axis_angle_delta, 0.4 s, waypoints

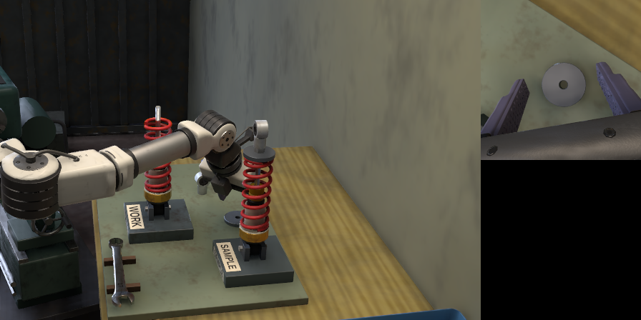R 847 36 73, 29 41 -87, 81 -59 0, 75. Base. Camera 709 -1298 798, 9 90 -43, 100 -8 5

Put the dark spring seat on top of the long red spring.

position: -0.1 0.0 -2.3
base: 0.0 0.0 0.0
